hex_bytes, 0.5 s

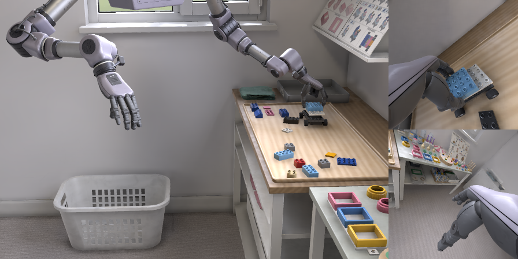R -209 478 1427, 0 100 0, 67 0 -74, 96, tips 15 -12 123, 26 105 124, 5 106 125, -16 106 122, -40 102 103. L 498 654 2119, 0 100 -2, -100 0 -1, 57, tips 16 -12 124, 24 -84 125, 5 -83 125, -12 -43 56, -28 -40 51. Base. Camera 732, 0 34 94, 100 1 0

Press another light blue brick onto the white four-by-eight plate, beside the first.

80080080080080080000080080080080080080080080080080080080080080080080181382F800800800902800800800800800800800800800800800800800800800800800800
